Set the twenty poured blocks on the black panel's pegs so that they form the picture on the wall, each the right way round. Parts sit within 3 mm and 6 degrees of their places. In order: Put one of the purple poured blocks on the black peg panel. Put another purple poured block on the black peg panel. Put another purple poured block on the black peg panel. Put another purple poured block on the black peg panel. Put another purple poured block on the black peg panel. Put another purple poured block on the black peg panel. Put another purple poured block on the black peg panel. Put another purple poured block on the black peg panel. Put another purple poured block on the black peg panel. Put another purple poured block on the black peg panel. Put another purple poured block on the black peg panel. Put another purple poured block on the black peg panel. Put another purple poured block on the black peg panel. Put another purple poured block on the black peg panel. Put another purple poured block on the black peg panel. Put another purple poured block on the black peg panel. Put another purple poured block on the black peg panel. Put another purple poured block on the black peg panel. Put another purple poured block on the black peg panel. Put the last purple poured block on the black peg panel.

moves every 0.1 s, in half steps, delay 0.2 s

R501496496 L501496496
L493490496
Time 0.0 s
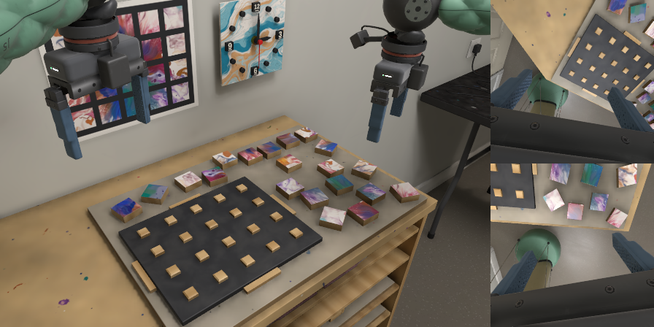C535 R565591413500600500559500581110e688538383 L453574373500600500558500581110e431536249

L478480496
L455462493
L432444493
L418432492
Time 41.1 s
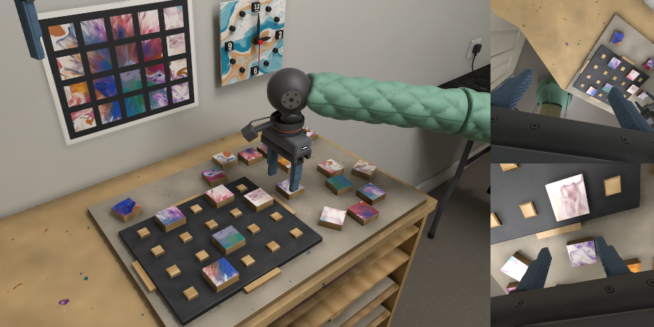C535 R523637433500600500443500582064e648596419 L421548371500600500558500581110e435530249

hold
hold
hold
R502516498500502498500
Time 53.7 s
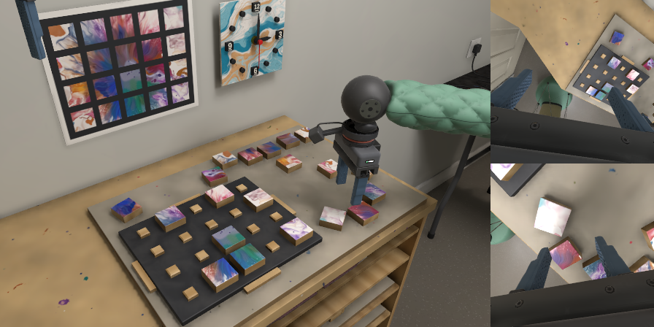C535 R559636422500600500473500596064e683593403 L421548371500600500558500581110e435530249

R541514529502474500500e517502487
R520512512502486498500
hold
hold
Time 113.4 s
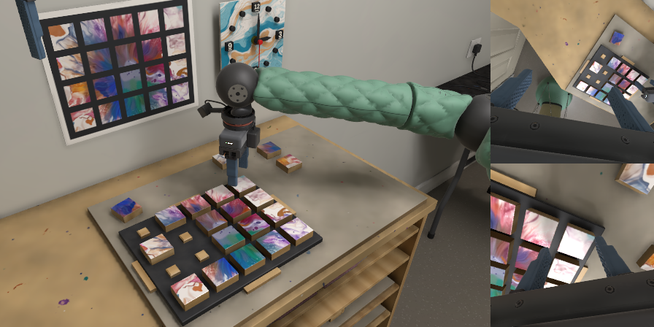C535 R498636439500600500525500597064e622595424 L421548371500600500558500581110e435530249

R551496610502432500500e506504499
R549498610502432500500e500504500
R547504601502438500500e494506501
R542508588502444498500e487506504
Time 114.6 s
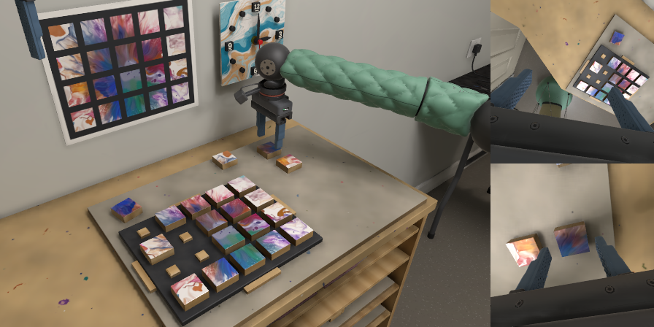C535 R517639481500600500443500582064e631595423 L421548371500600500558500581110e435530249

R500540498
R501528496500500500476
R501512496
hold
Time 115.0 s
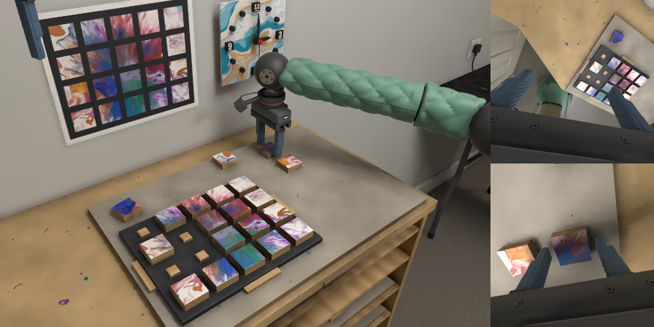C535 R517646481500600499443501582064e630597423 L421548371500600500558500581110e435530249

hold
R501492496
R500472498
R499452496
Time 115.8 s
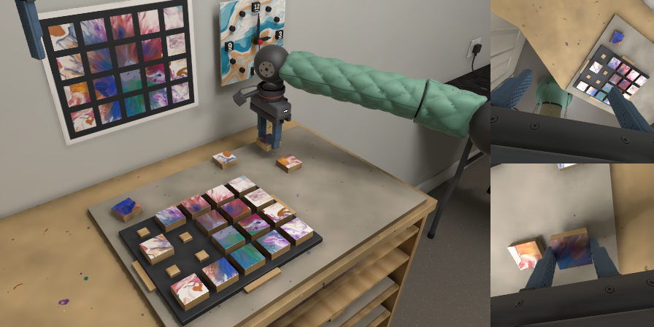C535 R515638477500600500443500582047e630596423 L421548371500600500558500581110e435530249

R440490390500498500500e462502505
R441494388e458506506
R441496388e452506507
R440496384e446504505
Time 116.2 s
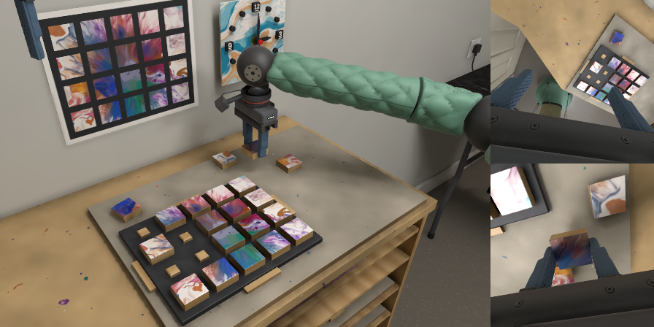C535 R504635457500600500442500582047e626595423 L421548371500600500558500581110e435530249

R441496386498498500500e442506505
R441494386e438506504
R439496386500498500500e432506503
R441496388e430506502
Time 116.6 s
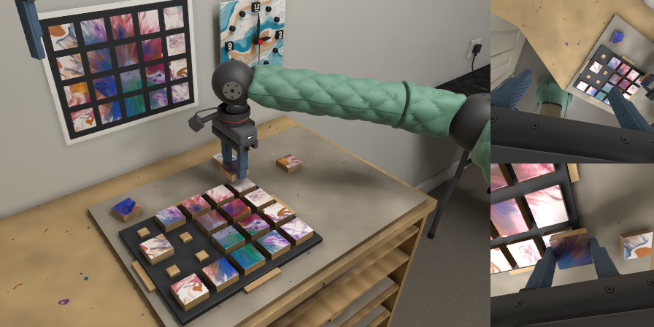C535 R492635434500600500442500581047e617595424 L421548371500600500558500581110e435530249

R441498388500498500500e427506500
R443498389e423506499
R446500393e423506497
R452506405
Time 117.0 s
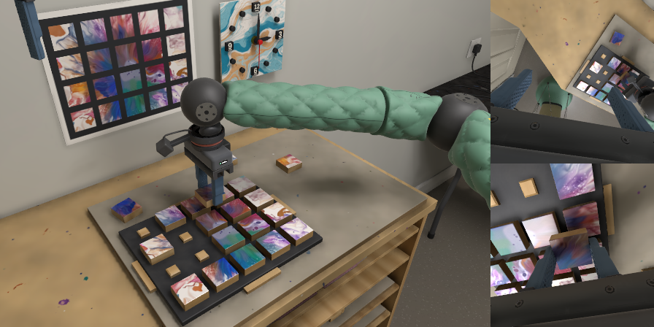C535 R479636412500600500441500581047e604594424 L421548371500600500558500581110e435529249

R463510429
R476512454
R490506478
R498502489
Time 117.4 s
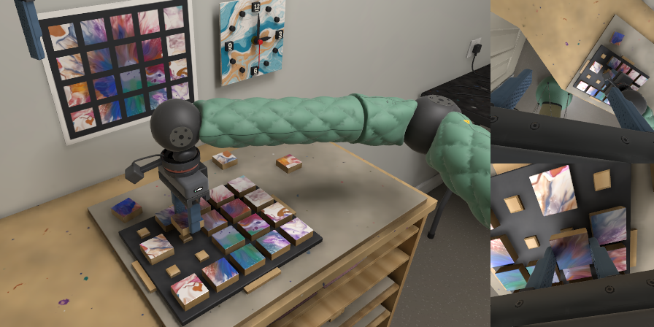C535 R471638397500600500441500581047e594596424 L421548371500600500558500581110e435529250

hold
R500496498500498500500
hold
R500496498
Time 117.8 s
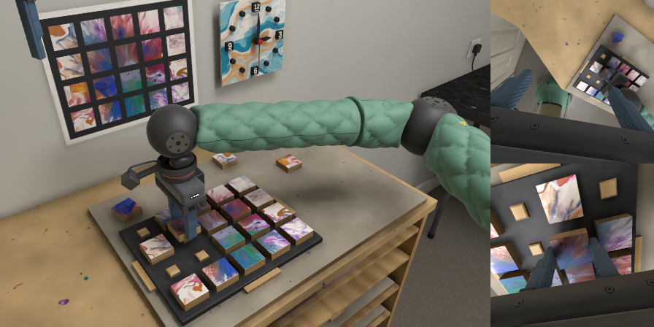C535 R471639396500600500441500581047e593596423 L421548371500600500558500581110e435529249

R502498498
R502508498
R502518498
R502522498
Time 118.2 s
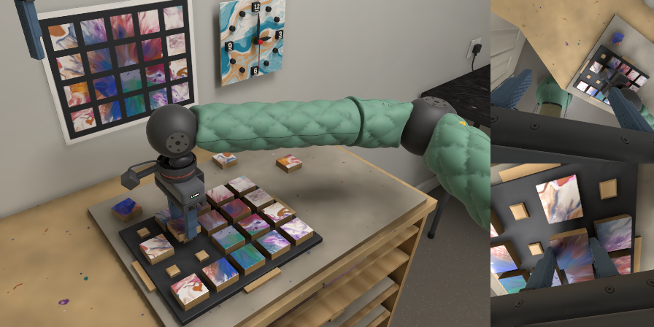C535 R471639396500600500440500580047e593596423 L421548371500600500558500581110e435530249

R502518498
R501512496500500502500
R501508496500500502510
R500504498500500500505
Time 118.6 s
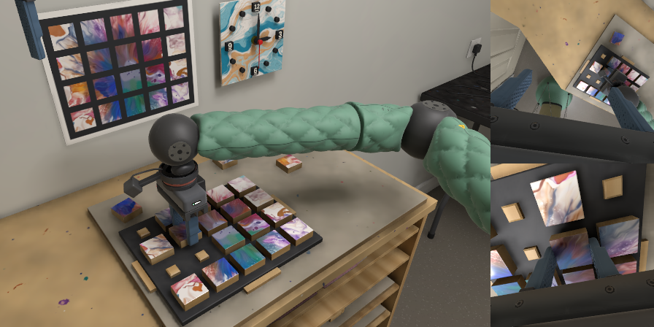C535 R471643396500600500440500580047e594598424 L421548371500600500558500581110e435529249

R500500498
hold
hold
hold
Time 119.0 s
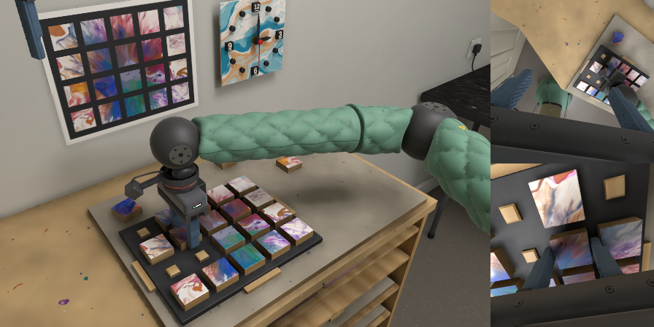C535 R471645396500600500440500580052e594599424 L421548371500600500558500581110e435529249

R501474496502500500500
R502454500502502500512e490480500
R505446517502514500500e496478501
R510456541500528500500
R519474577500550500500
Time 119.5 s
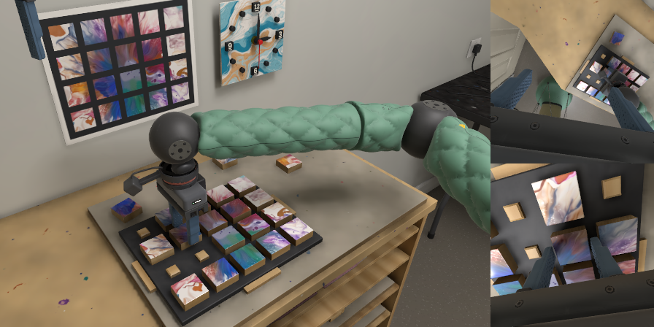C535 R471640397500600500441500581062e594595424 L421548371500600500558500581110e435530250

R526490605500568500500
R530496624500578500500e530504502
R528496624500578500500e522502502
R530496626502582500500e516502501
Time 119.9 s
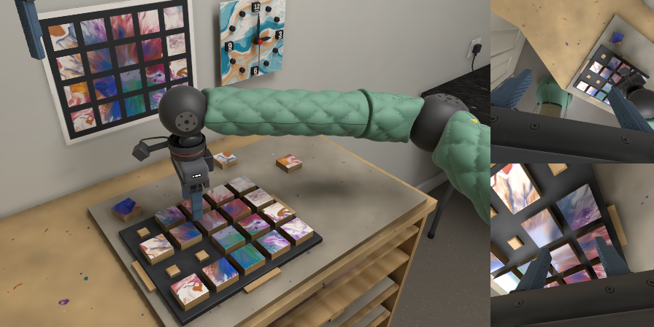C535 R474635412500600500470500595064e600595424 L421548371500600500558500581110e435530250

R530496626502584500500e510504500
R530496624502582500500e502504500
R532498627500580500500e496504499
R529504620500576500500e488506500
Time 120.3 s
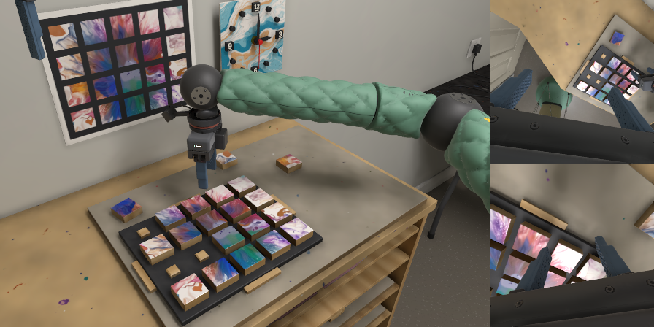C535 R481635440500600500533500594064e607594424 L421548371500600500558500581110e435529249

R524508603502568500500e480508500
R517514577502550498500e478510500
R511516547502532498500
R504508519502514500500
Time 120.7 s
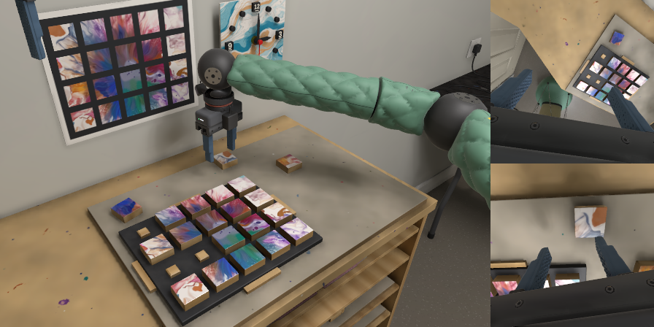C535 R487637464500600499575500566064e607594424 L421548371500600500558500581110e435530249

R504500503
hold
hold
R499516496
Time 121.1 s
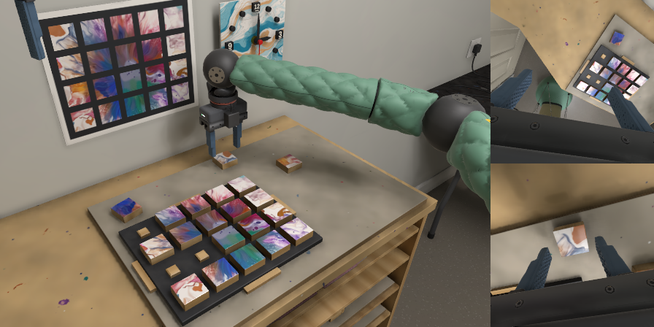C535 R488640469500600500581500558064e607595424 L421548371500600500558500581110e435530249

R497534495
R497540495
R498528498500500500476
R500512498
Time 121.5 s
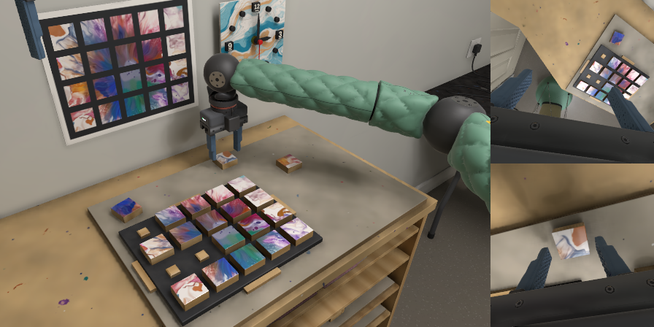C535 R488643469500600500581500558064e607597424 L421548371500600500558500581110e435530249

hold
hold
R501492496
R501474496
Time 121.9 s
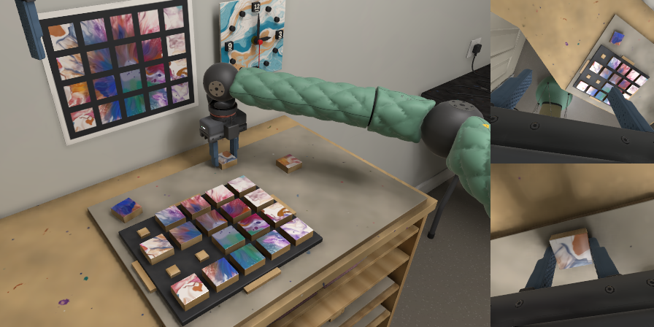C535 R488647469500600500581500558047e607598424 L421548371500600500558500581110e435529249

R499452494500498500504
R490440478500486500500e471482500
R476442454500472500500e465484499
R459460420500450500500e460494498
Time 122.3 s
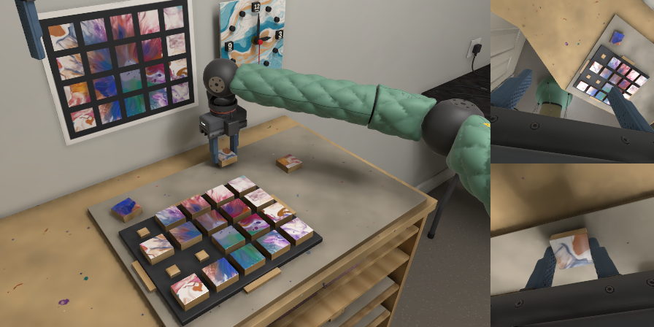C535 R488643468500600500581500559047e607597424 L421548371500600500558500581110e435530249

R444478393500432500500e447502498
R433492376500420500500e440504496
R431496376500422500500e438504494
R432496372500418500500e432504493
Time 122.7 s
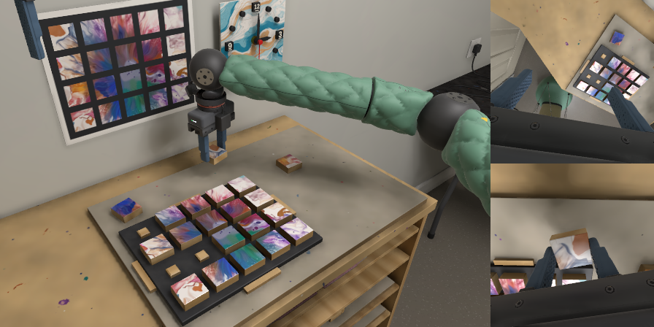C535 R478635451500600500552500585047e600594424 L421548371500600500558500581110e435529249

R432496372500418500500e422508491
R432496372498418500500e417510487
R432498372498420500500e415510485
R440502384500426500500e420510484
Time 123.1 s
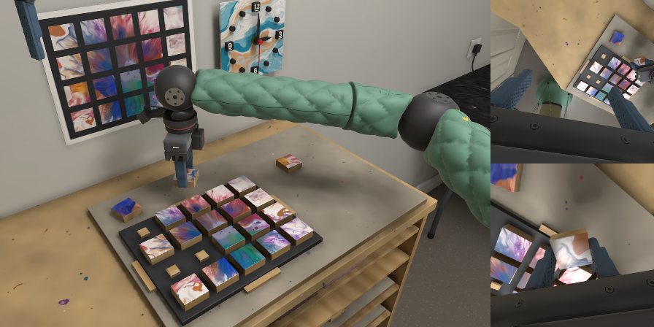C535 R464635426500600500497500600047e588594423 L421548371500600500558500581110e435529249

R444506395500432500500e424510483
R459512420500450500500
R475512450500470502500
R489508475500486502500
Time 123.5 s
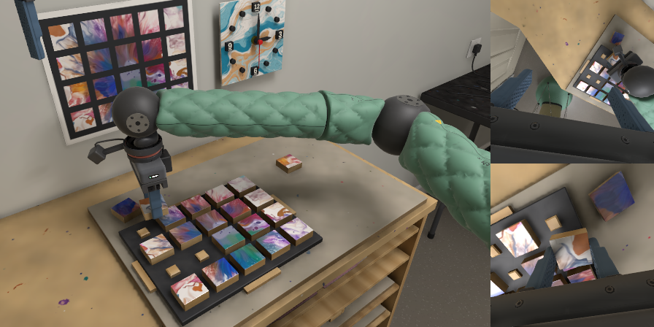C535 R451637404500600500448500586047e575594420 L421548371500600500558500581110e435529249

R496500489500494500500
hold
R500496498500500500500
R500498498
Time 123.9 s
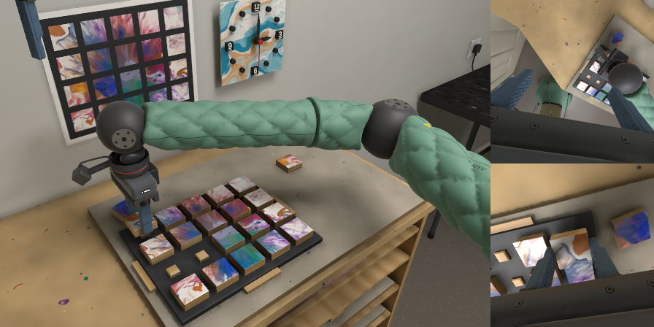C535 R449639399500600500440500580047e573595420 L421548371500600500558500581110e435529249

R502506498
R502516498
R502520498
R500518498
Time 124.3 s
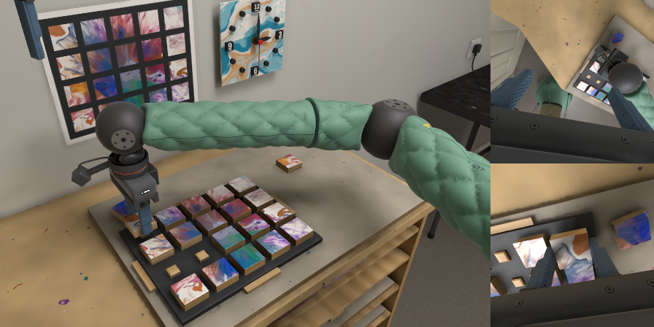C535 R449640399500600500440500580047e573596420 L421548371500600500558500581110e435529249

R500514498
R501510496500500500510
R501504496500500500505
hold
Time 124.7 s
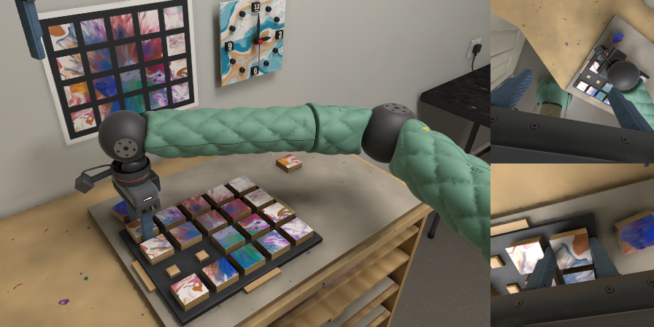C535 R449644400500600500440500580047e574598420 L421548371500600500558500581110e435529249

hold
hold
hold
R500474498
R498454500500500500512
